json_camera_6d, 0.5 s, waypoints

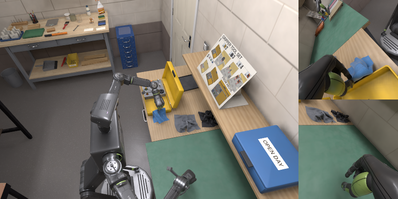R 231 510 1267, -4 60 80, 76 -50 42, 5, tips 15 33 125, 16 62 126, 6 44 74, -10 41 66, -21 39 60. L 85 82 1719, 18 63 75, -26 -71 66, 0, tips 16 -40 123, 16 -55 124, 7 -45 63, -10 -43 56, -22 -41 51. Base. Camera 1397, -6 -68 -73
{"right": {"position": [0.231, 0.510, 1.267], "rotation": [-0.653, -0.621, 0.433, 0.756, -0.505, 0.417], "gripper": 0.005, "thumb": [0.015, 0.033, 0.125], "index": [0.016, 0.062, 0.126], "middle": [0.006, 0.044, 0.074], "ring": [-0.010, 0.041, 0.066], "little": [-0.021, 0.039, 0.060]}, "left": {"position": [0.085, 0.082, 1.719], "rotation": [-0.947, 0.318, -0.038, -0.264, -0.705, 0.658], "gripper": 0.000, "thumb": [0.016, -0.040, 0.123], "index": [0.016, -0.055, 0.124], "middle": [0.007, -0.045, 0.063], "ring": [-0.010, -0.043, 0.056], "little": [-0.022, -0.041, 0.051]}, "base": [0.000, 0.000, 0.000]}

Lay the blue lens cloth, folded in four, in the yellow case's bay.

{"right": {"position": [0.230, 0.510, 1.266], "rotation": [-0.653, -0.621, 0.432, 0.756, -0.505, 0.416], "gripper": 0.005, "thumb": [0.015, 0.033, 0.125], "index": [0.015, 0.061, 0.126], "middle": [0.006, 0.044, 0.075], "ring": [-0.010, 0.040, 0.067], "little": [-0.021, 0.039, 0.060]}, "left": {"position": [0.067, 0.018, 1.822], "rotation": [-0.950, 0.313, 0.018, -0.236, -0.750, 0.618], "gripper": 0.000, "thumb": [0.017, -0.050, 0.119], "index": [0.018, -0.045, 0.120], "middle": [0.007, -0.045, 0.063], "ring": [-0.010, -0.043, 0.056], "little": [-0.021, -0.041, 0.051]}, "base": [0.000, 0.000, 0.000]}
